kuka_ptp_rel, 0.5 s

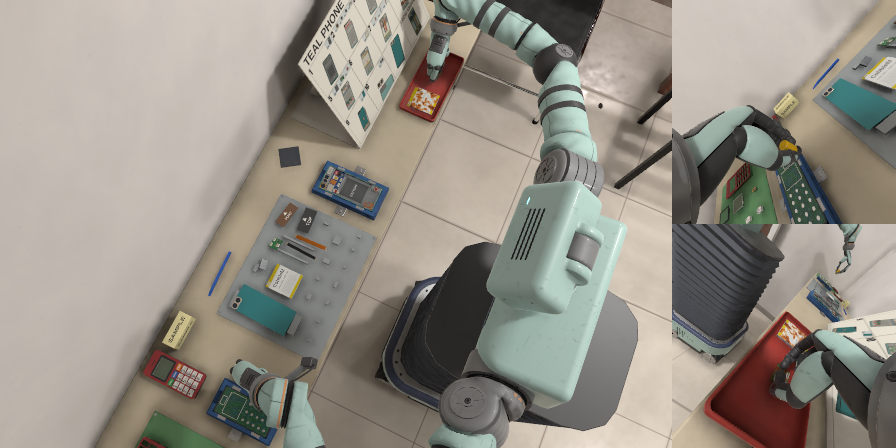R joints 30 76 -13 64 159 -127 -50, 412 -507 -1, -14 4 -99, 4 100 4, 0, tips 15 30 90, 15 47 92, 5 37 53. L joints 69 104 -58 127 90 -65 71, 474 337 120, 0 0 -100, -100 1 0, 5, tips 12 -30 104, 19 -49 106, 4 -47 105. Torso joints 195. Base. Camera 309 306 1257, 13 -26 -96, -91 -42 0

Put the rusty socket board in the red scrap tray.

R: PTP_REL {A1 -0.04, A2 0.02, A3 0.03, A4 0.06, A5 0.00, A6 0.03, A7 0.01}
R: GRIP(6.2)
R: SET_thumb({thumb_x 0.0, thumb_y -6.8, thumb_z 1.1})
R: SET_index({index_x -1.9, index_y 9.3, index_z 1.7})
R: SET_middle({middle_x 0.0, middle_y 0.0, middle_z 1.1})
L: GRIP(0.0)
